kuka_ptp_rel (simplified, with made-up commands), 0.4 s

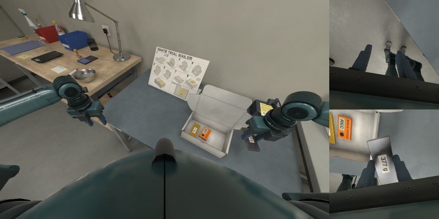R joints 81 90 -96 132 77 -77 52, 308 -354 180, 6 -1 -100, -15 -99 0, 40. L joints 57 68 -66 115 76 -89 51, 390 315 165, 0 1 -100, 10 -99 -1, 52. Torso joints 477. Base. Head 0 50. Camera 106 0 600, 64 0 -77, 0 -100 0

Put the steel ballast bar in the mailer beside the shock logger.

R: PTP_REL {A1 -0.48, A2 -16.93, A3 -6.78, A4 -7.58, A5 -6.19, A6 3.48, A7 27.14}
R: GRIP(0.0)
L: PTP_REL {A1 -0.06, A2 0.07, A3 -0.02, A4 0.11, A5 -0.05, A6 0.08, A7 0.06}
